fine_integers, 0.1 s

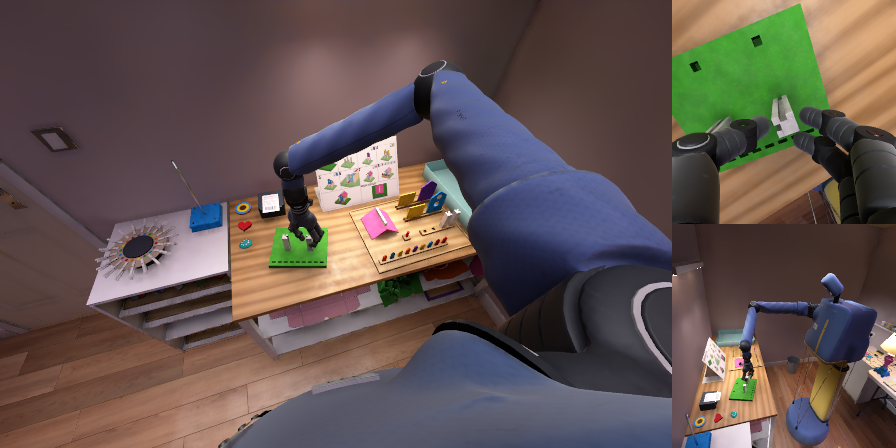R 717 -145 107, -2 -6 -100, -72 -69 6, 28, tips 0 -27 176, 15 26 178, -15 22 177. Base. Head -22 50. Camera 130 -34 909, 59 -24 -77, -37 -93 0
71685,-14549,10736,28278,-12132,110,2809,0,-2672,17611,1517,2592,17782,-1517,2182,17678,0,0,0,-3824,8719

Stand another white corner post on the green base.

71690,-14545,10746,28279,-12133,111,3001,0,-2730,17606,1517,2524,17773,-1517,2478,17733,-2,0,3,-3821,8715
